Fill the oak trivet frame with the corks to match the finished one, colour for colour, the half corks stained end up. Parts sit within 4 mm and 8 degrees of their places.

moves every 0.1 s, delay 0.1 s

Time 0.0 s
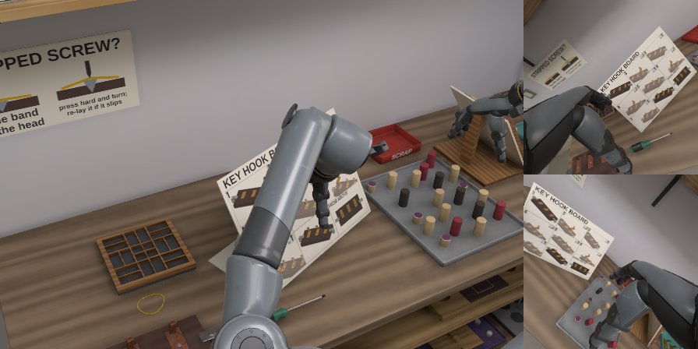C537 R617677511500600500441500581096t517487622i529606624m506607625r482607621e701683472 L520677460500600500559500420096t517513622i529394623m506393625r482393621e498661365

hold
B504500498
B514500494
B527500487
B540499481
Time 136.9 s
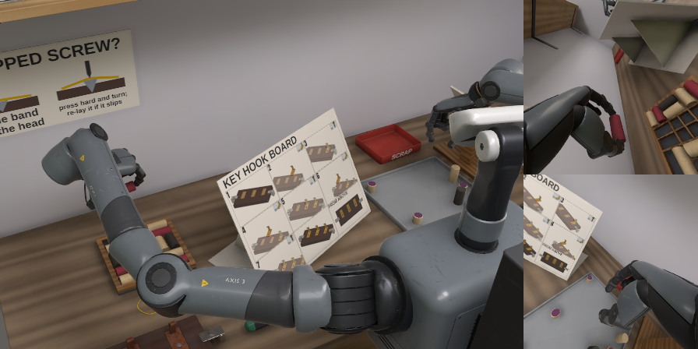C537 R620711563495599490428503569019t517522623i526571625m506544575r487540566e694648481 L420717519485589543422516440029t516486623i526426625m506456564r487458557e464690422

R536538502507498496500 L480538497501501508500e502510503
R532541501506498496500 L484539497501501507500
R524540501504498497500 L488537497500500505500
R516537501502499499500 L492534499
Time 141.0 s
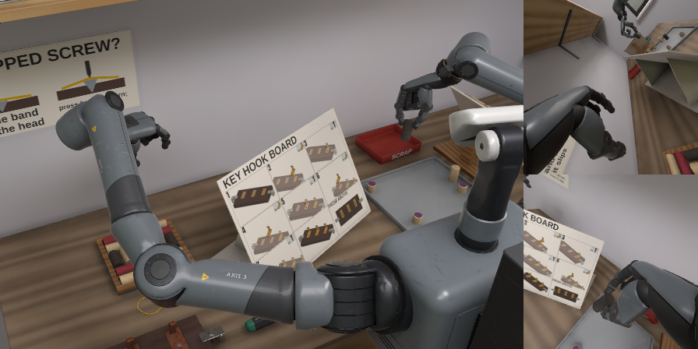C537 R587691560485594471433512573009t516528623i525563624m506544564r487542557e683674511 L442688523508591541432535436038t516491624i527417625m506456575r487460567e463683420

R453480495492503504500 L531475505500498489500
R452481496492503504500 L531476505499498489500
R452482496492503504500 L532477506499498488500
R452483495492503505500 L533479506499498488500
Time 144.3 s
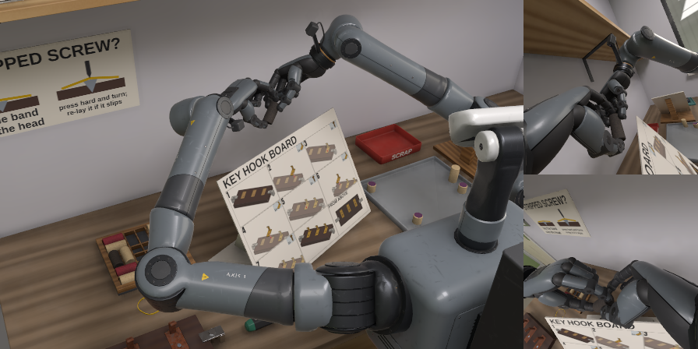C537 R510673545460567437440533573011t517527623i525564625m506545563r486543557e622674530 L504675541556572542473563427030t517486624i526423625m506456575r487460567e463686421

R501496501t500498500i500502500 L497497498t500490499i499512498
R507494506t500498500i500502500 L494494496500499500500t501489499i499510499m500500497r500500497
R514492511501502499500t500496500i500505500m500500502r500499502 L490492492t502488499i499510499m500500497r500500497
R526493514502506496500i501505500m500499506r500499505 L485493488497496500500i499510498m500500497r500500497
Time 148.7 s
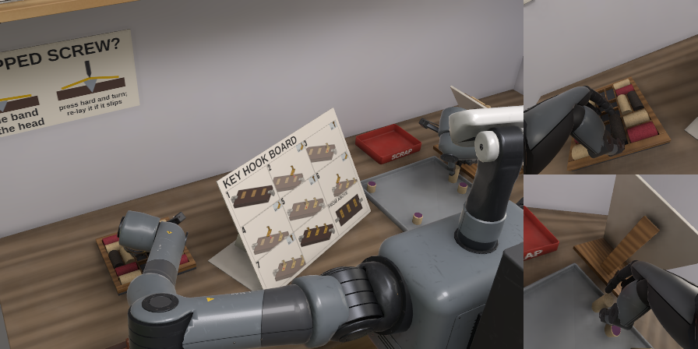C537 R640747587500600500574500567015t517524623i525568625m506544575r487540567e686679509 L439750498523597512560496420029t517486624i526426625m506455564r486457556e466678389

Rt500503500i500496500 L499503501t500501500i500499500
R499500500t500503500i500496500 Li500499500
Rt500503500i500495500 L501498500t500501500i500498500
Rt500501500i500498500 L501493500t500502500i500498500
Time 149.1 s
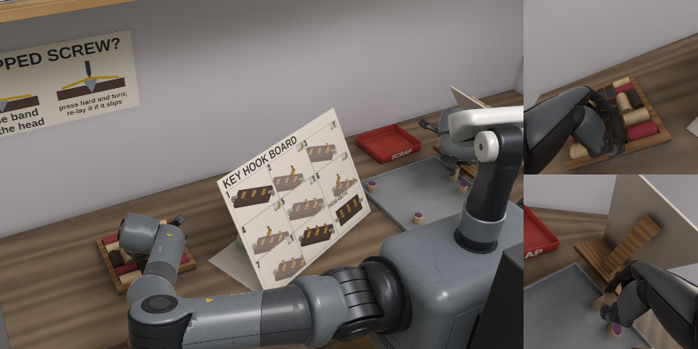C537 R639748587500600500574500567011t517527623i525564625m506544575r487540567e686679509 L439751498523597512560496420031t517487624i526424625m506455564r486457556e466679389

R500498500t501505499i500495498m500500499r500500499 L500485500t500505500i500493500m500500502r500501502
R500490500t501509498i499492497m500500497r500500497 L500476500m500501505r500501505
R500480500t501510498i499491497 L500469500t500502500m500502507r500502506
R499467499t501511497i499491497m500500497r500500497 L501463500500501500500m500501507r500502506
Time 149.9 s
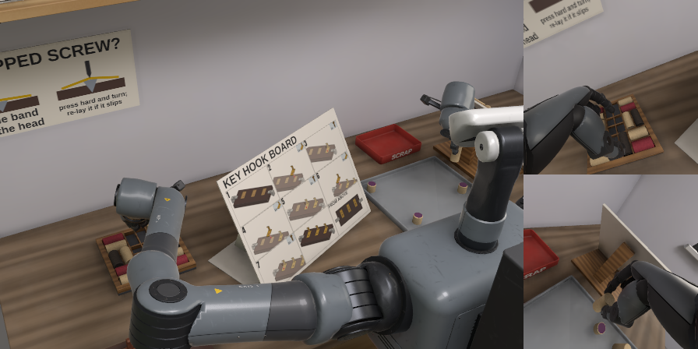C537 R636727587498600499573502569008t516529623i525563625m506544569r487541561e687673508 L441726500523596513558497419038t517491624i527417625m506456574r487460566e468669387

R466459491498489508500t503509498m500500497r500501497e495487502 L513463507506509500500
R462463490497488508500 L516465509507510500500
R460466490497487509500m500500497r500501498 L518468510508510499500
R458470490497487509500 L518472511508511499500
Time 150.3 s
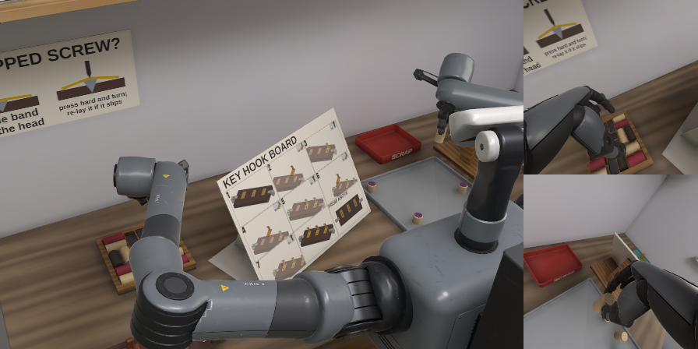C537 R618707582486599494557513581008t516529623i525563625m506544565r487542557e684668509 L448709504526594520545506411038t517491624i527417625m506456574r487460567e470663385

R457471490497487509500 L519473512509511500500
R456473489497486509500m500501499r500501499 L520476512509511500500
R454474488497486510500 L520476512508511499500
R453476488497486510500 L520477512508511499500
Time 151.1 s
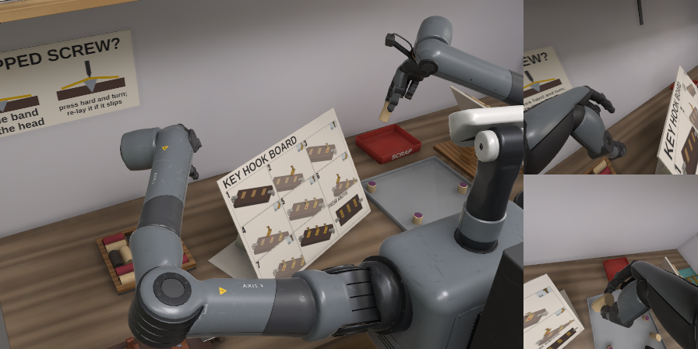C537 R577686570466591475514531594009t517529623i525563625m506545563r486543556e668668521 L466687515535587533514530406038t517491624i527417625m506456574r487460567e468666389

R451482487497486510500 L521476513509511499500e493513514
R451484487497486510500 L521475513509511499500e493514516
R451485486498486510500 L521475513509511499500
R450485486498486510500 L522475514509511500500
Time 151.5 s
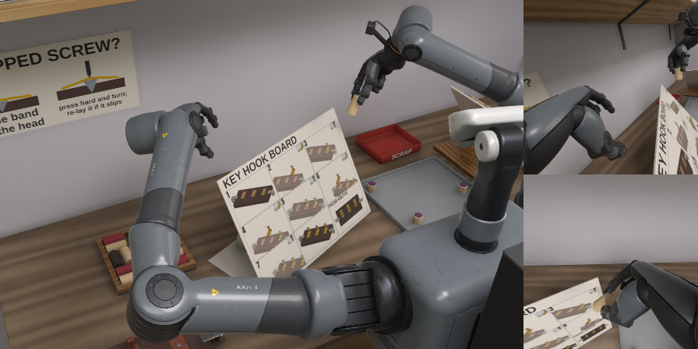C537 R558679565461585464492535593009t517529623i525563625m506545563r486543556e658669526 L474678520541583537501541409038t517491624i527417625m506456574r487460567e466670394

R450487486497486510500 L522477514508511500500
R450489485497486510500 L522478514508511499500
R450491484497486510500 L522481515509511499500
R450492483497485511500 L523485515509511500500
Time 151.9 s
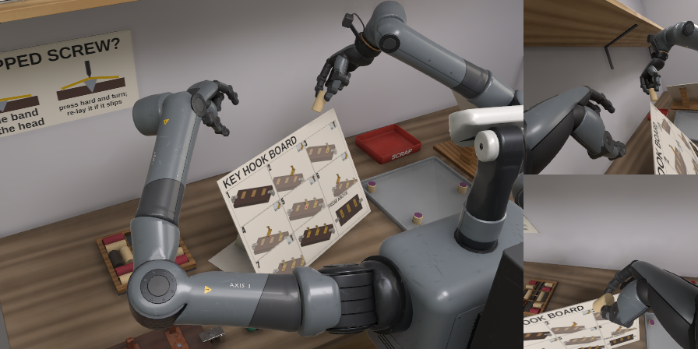C537 R534673557458576450464536586009t517529623i525563625m506545563r486543556e639671530 L485667528549577540484553417038t517491624i527417625m506456574r487460567e463678407

R451494482497485511500e467503501 L523490515509510500500
R456499482497487510500 L523496515508509499500
R463502482498490508500 L520502513506508499500
R474506485498494505500 L516505510
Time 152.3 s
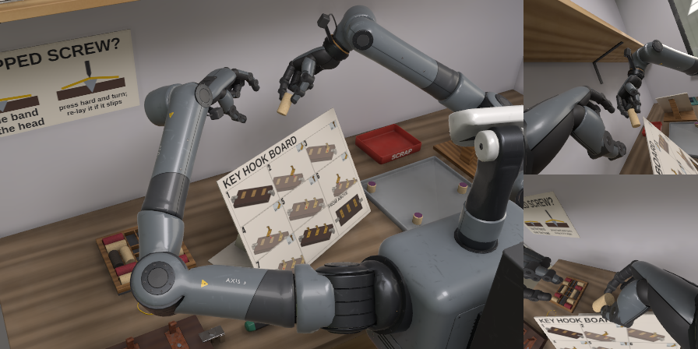C537 R516671549460569440444534576009t517529623i525563625m506545563r486543556e628672530 L494665533554573541474561425038t517491624i527417625m506456574r487460567e463683415

R484507489 L511506507501501500500e500502504
R493505494500500501500 L506504503501500500500e500500500
hold
L501500500
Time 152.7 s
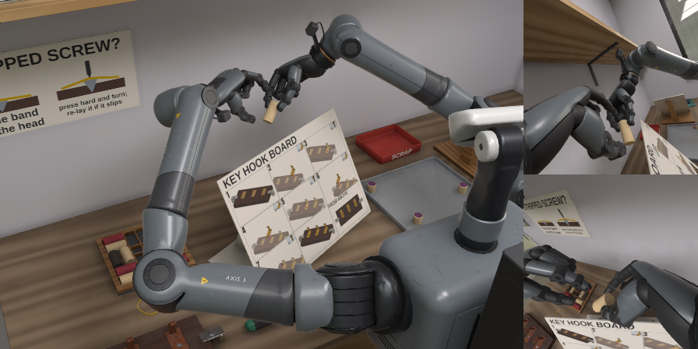C537 R510674545460567437440533573009t517529623i525563625m506545563r486543556e623674530 L498667536555572542472563428038t517491624i527417625m506456574r487460567e463685419

R501500500
hold
hold
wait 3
L506508505
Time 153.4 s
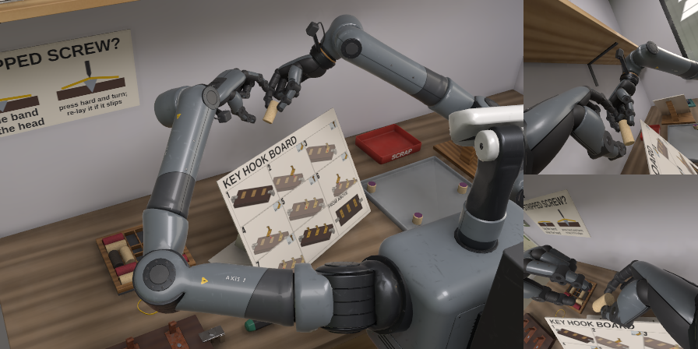C537 R510674545459567438441533573009t517529623i525563625m506545563r486543556e623674530 L498667536555572542472563428038t517491624i527417625m506456574r487460567e463685419

L513516511
R501499500 L514517512
L512513509t500499500i500502500
L508509505t500497500i499504500
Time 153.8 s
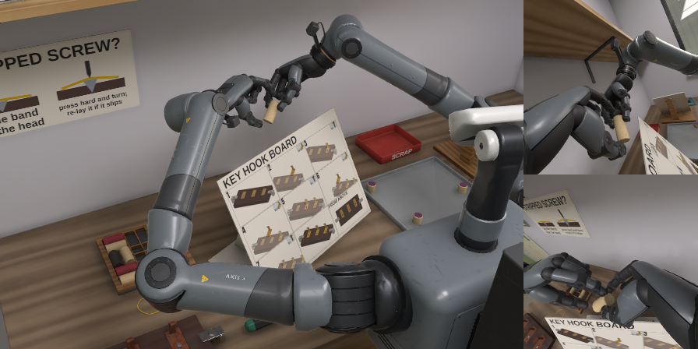C537 R510673545459567438441533573009t517529623i525563625m506545563r486543556e623674530 L502673540555572541472563427038t517491624i527417625m506456574r487460567e463687421

L504505502
Lt500497500i499505500
Li499505500
Lt500497500i500501500
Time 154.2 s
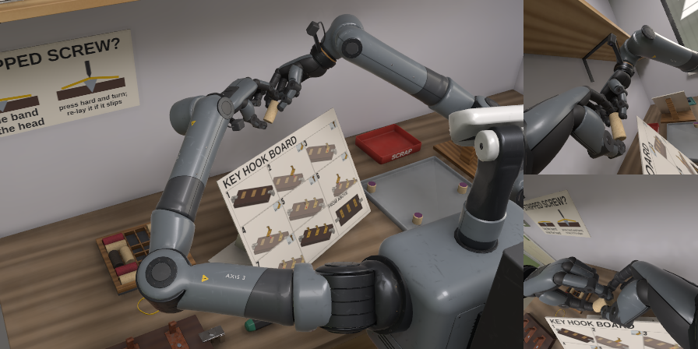C537 R510673545459567438441533573009t517529623i525563625m506545563r486543556e623674530 L504675541555572542472563428033t517488624i526421625m506456574r487460567e464688422

R500500500t502507499i499492498 Lt500497500
R499499499t501502499i500497499 L499499499t500496500
R499498499t500499500i500501500 L498498499t500496500
R499497499i500502500 L498497498t500496500
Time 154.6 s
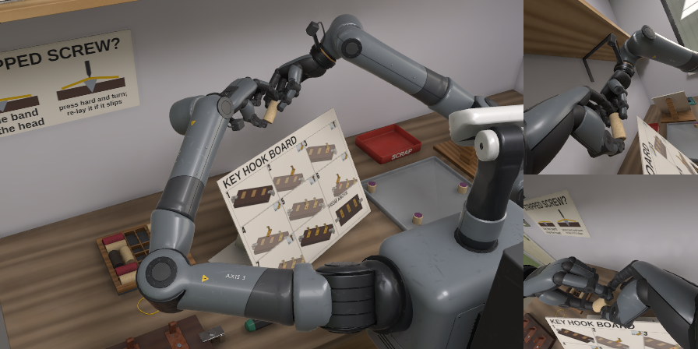C537 R510673545459567438441533573011t517527623i525564625m506545563r486543556e623674530 L504674541555572542472563427029t517484624i526421625m506456574r487460567e464688422

R501496501t500499500i500502500 L497496498t500499499i500504499
R507493505t500498500i500502500 L494494495t500496499i499509499m500500499r500500499
R515492509500502499500t500495500i500505500m500500502r500499502 L489492492499499500500t501491499i499512498m500500497r500500497
R527494510501507496500m500499506r500499505 L484493488497495501500t501489499e497488482
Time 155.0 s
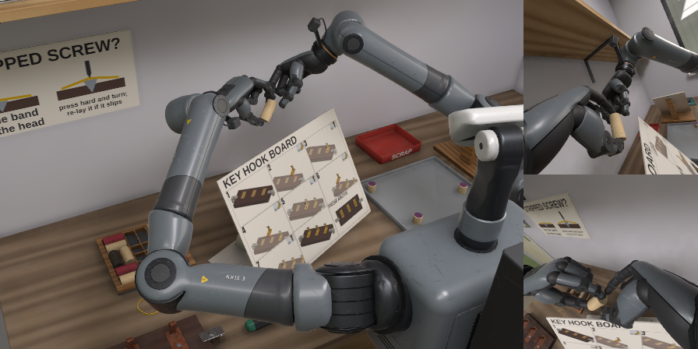C537 R513671547459567438442533574015t516525623i525567625m506545564r486542557e624673530 L500672539555572542473563427028t516484623i526424625m506456573r487460565e463687420

R537497510502511493500i500504500m500500506r500498506 L479496484495492502500t501488498i499510498m500500497r500500497e497483476
R544501508502514491500m500500506r500498506 L477499482493490503500m500500497r500500497e498479474
R548507507502515490500m500500505r500499505 L475503482491489503500t502489499m500500497r500500497
R550513507502515490500m500499504r500500504 L474507482491488503500i499511498m500500497r500500497
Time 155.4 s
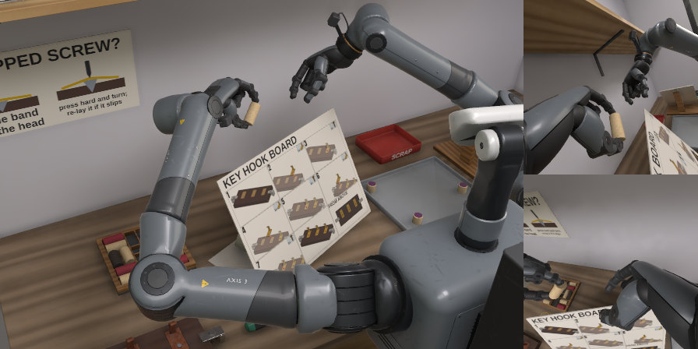C537 R531671551456574449462536585019t516522623i526571625m506544572r487540564e639671530 L490671532546578542482554418027t516483623i526424625m506456569r487460561e463679409

R550516506501515490500m500500503 L475511483492488503500
R550518505501515490500 L475512484492488503500m500500497r500499497
R549519504502515490500 L475512484492488503500
R549520503502515490500 L475514483491489504500m500500497
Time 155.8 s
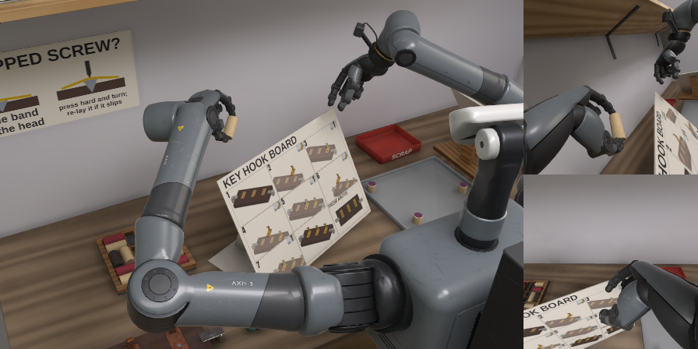C537 R552679554456581461488538592019t516522623i526571625m506544575r487540567e657671527 L479677524536585539496543410027t516484624i526424625m506456566r487459558e465671398

R549520503501514490500e536494483 L476515484491489504500m500499498r500499499
R549520503501514490500 L476517484491488503500e508485483
R549519502502515490500 L476518484492488503500
R548519502502515491500 L476518485492488504500
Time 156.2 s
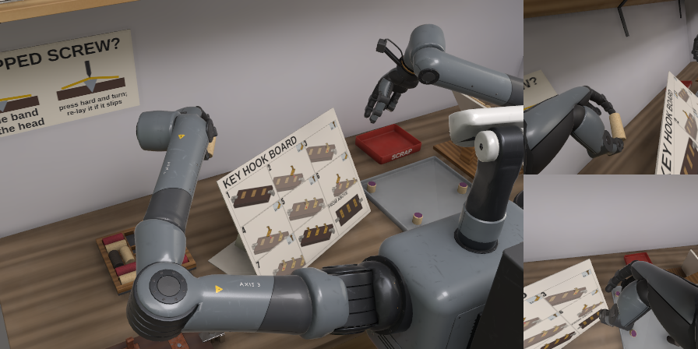C537 R574688556461588473514535593019t516522623i526571625m506544575r487540567e672668519 L468684517525591533510532406028t516484624i526424625m506455564r487458557e468665390

R548519502501514491500 L476521485491488503500
R548519502501514490500 L476522485492488503500
R548519501502515490500 L476524485492489503500
R549518501502515490500 L477525486492489503500
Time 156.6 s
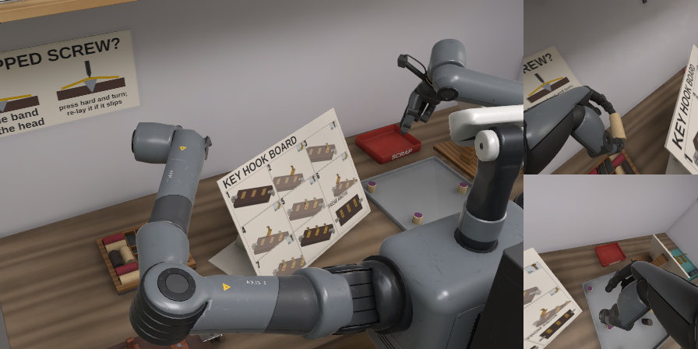C537 R592696557467593482535530589019t516522623i526571625m506544575r487540567e681666511 L458693511517595526524522406028t516484624i526424625m506455564r487458557e470662387

R549517501501515490500 L477526486491488504500
R548518501501515490500 L477529486491488504500
R548519502502515490500 L478531486492488503500
R548520502502515490500 L479532487492488503500t503489499r500499499
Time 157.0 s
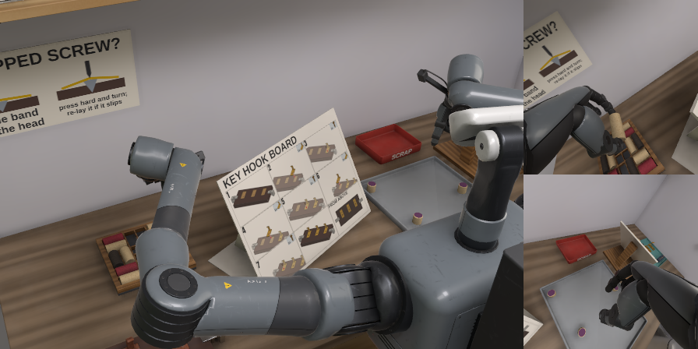C537 R617705558479597492561520577019t516522623i526571625m506544575r487540567e692661497 L447706503508599515542510410028t516484624i526424625m506455564r487458557e471661385

R547521501502515490500 L479533488492489503500
R546525500502515490500 L481535489493490503500
R544528501502515490500 L483537490494491503500
R540532501501514491500 L486539492494492503500
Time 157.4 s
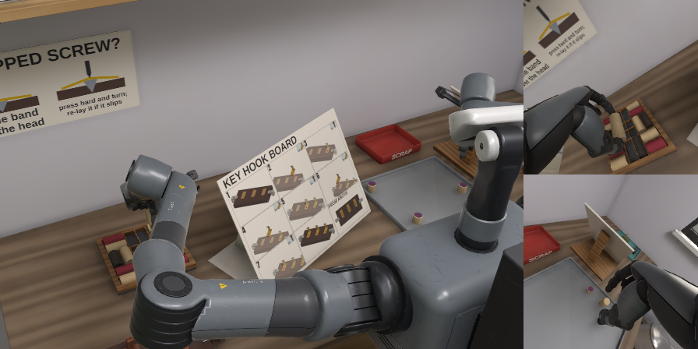C537 R635714559490599497577509563019t516522623i526571625m506544575r487540567e695658491 L439719498503600506554504416028t517484624i526424625m506455564r486457556e470664386

R534537500501513492500 L489539494495493502500
R526538500501509494500 L492536495497496501500
R518536500501504497500 L494532496499498501500
R510529500 L497524498
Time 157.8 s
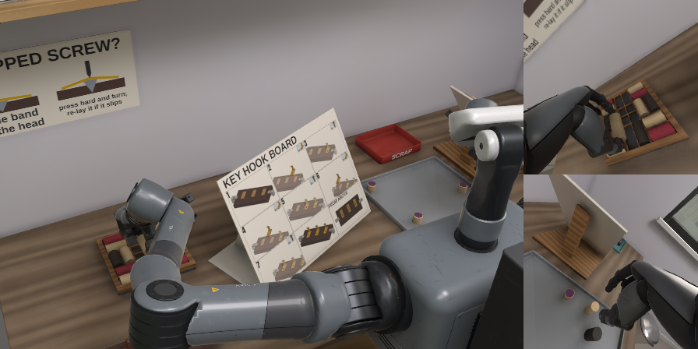C537 R650732559500600500587500550019t516522623i526571625m506544575r487540567e695660489 L434737495500600500561500421028t517484624i526424625m506455564r486457556e467672388

R504521500 L499517499
R501511500 L500508500
hold
hold
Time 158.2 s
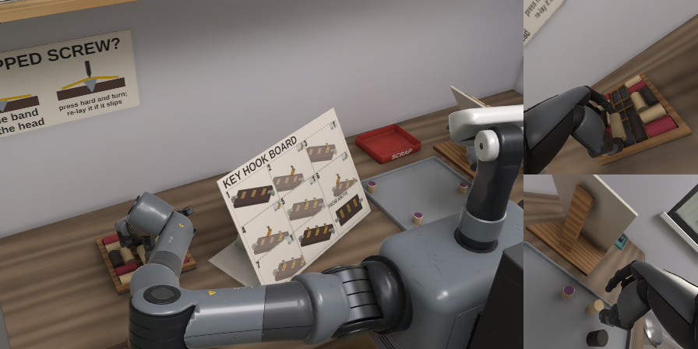C537 R651738560500600500587500550019t516522623i526571625m506544575r487540567e696661490 L434742495500600500561500421028t517484624i526424625m506455564r486457556e466674389

hold
R501510500 L500508500499500499500
R501521500 L499517500499501499500
R501523501 L499518500499501499500
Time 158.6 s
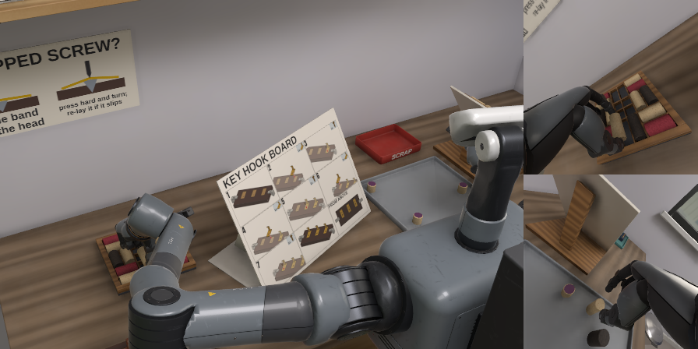C537 R651742559500600500587500550019t516522623i526571625m506544575r487540567e695663492 L434745495501600499560499420028t517484624i526424625m506455564r486457556e466676389

R500518501t501502500i500497500 L500514500
R500512499t500504500i499495500 L500509500
R500505499t500504500 L500506499t501491499i499508499
R500502500t500504500i500495500 L500503499t501497500i500503500
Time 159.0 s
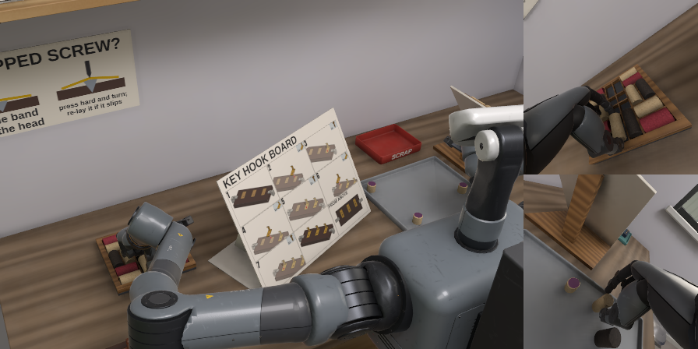C537 R651747559500600500587500550015t517524623i525568625m506544575r487540567e695665493 L433750495501600499560498420028t517484624i526424625m506455564r486457556e466678390

Rt500503500i499495500 L500503500t500501500i500499500
Rt500503500i499495500 Lt500501500i500499500
Rt500499500i500499500 L500499500t500502500i500498500
Rt501504499i500495498m500500499r500500499 L500492500t500502500i500498500
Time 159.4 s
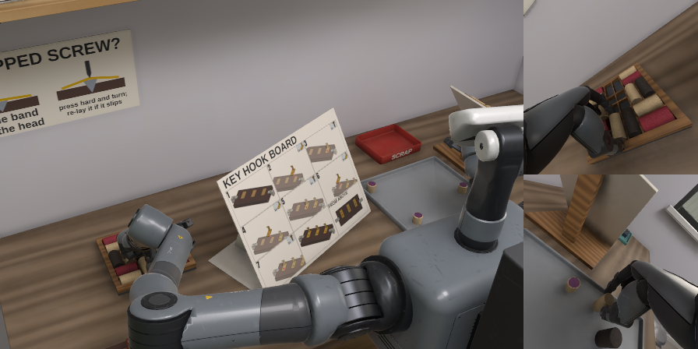C537 R651748560500600500587500550011t517527623i525563625m506544575r487540567e695665493 L433751495501600499560498420030t517486624i526422625m506455564r486457556e466679390

R500498500t501508498i499492497m500500497r500500497 L500485500t500506500i500495500m500500502r500501502
R501490500t501510498i499491497 L500475500m500501505r500501505
R500480500t501510498m500500497r500500497 L501468500m500500506r500501505
R498468499i499491497m500500497r500500497 L502463500t500501500m500500506r500501505
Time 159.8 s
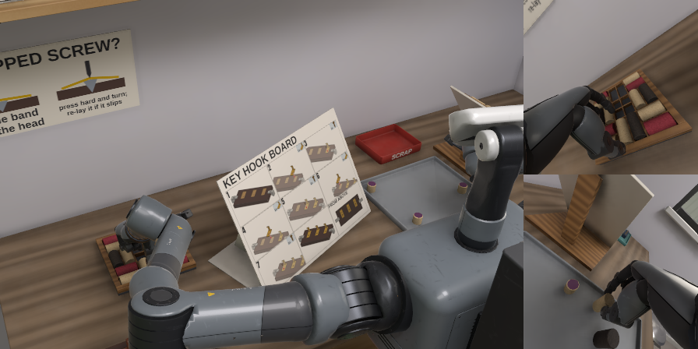C537 R651745560500600500587500550009t516528623i525562625m506544572r487540564e695664493 L433743495501600499560498420038t517491624i527417625m506456567r487458560e466676389

R496459499t502510498m500500497r500500497 L503461502i500499500m500500505r500501505
R489454500499498501500m500500497r500500497 L505460503501502500500m500501504r500501504
R479454500499495503500 L508461504503505499500r500501503
R471457499499491506500m500500497r500501497 L511461506504507498500m500500502
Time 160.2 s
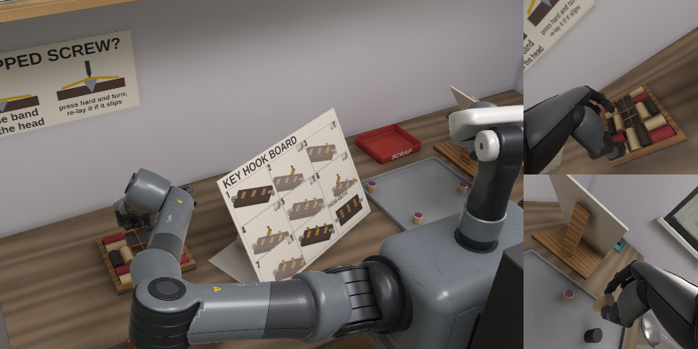C537 R647727559499600500585501552009t516528623i525562625m506544568r487540560e695659489 L435726496501600500559500419038t517491624i527417625m506456574r487459565e468669388

R466461499498488507500 L513462507505508498500
R462464500498487508500m500500497r500501498 L514464508506509497500
R460468500498486509500 L515465510507510497500
R457470500498486509500 L517466511507510497500
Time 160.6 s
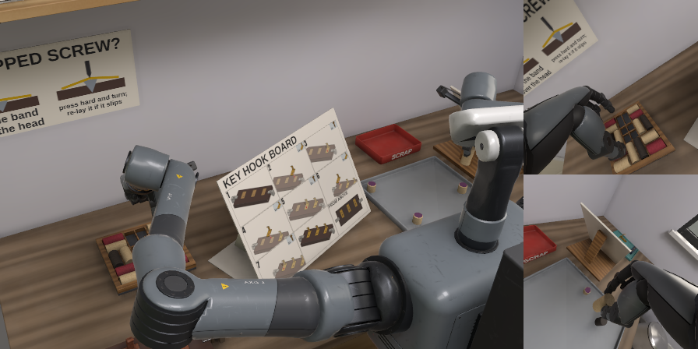C537 R632710559488599497574511566009t516528623i525562625m506544565r487542557e695658490 L441710500505600508548505412039t517491624i527416625m506456575r487460566e470663386

R456472499498486509500m500501499r500501499 L519467511508510497500
R455474499498485509500e488506522 L519468511508511497500
R454475499498485509500e485504523 L520470511508511497500
R453477499498486510500e482506525 L520473512508511497500
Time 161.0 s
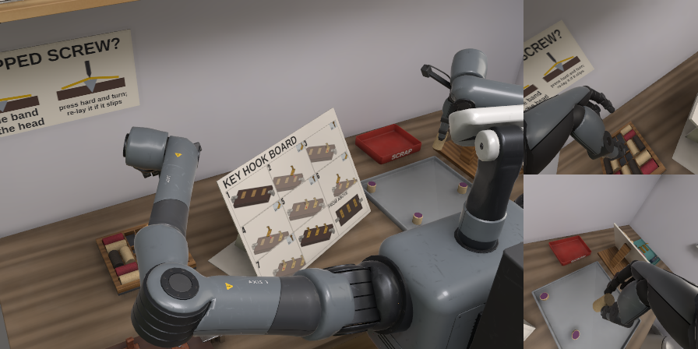C537 R612698558477597490556522580009t516528623i525562625m506545564r486543556e691662499 L450695505511598519534514407039t517491624i527416625m506456575r487460566e471660385

R453479499498486510500 L520474513508511496500
R452480499498485510500 L520476513508511496500
R452481499498485510500 L521477513508512497500
R451482498499485510500 L521479513508511497500e495505510
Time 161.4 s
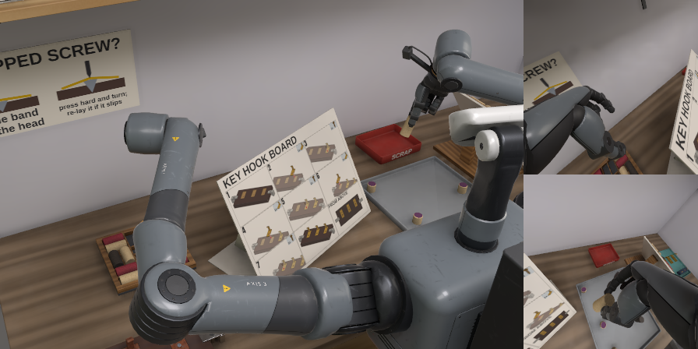C537 R588688557466592479530532590009t516528623i525562625m506545564r486543556e679666513 L460683512521594528516525405039t517491624i527416625m506456575r487460566e469663388

R451482498499485509500 L521479513508511497500
R451483498498485510500 L521480513508511497500
R450484498498485510500 L521482513508511496500
R450486498499485510500 L521484513508511496500
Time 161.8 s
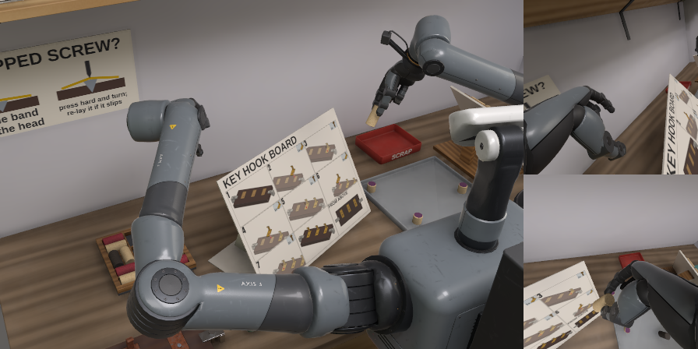C537 R569681556460586469508537593009t516528623i525562625m506545564r486543556e669668521 L469675517529589534504535406039t517491624i527416625m506456575r487460566e467665392

R450487497499485510500e468503514 L522484514508511497500
R450488496498485510500e466502512 L522486514508512497500
R449489496498485510500e464505511 L522487514508512497500
R449491496498484511500t503510497e464505509 L522488514508511497500
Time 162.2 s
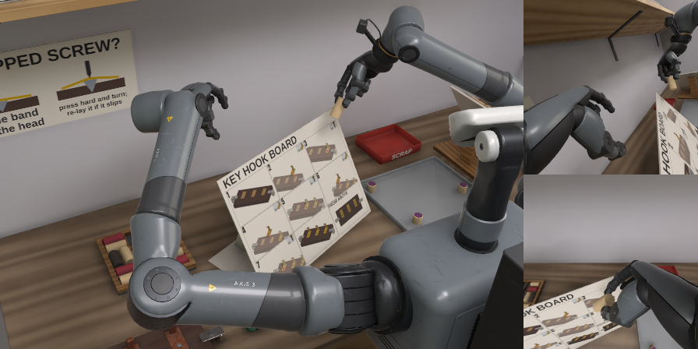C537 R544674553457579456477538590009t516528623i525562625m506545564r486543556e649670529 L480668524540583539488547413039t517491624i527416625m506456575r487460566e464673402

R450492495498484511500 L522490515508511497500
R451494494498485510500 L524493515509511496500
R452496493498486510500 L524495516508511496500
R457500491499487509500 L522500515507510497500e500514523
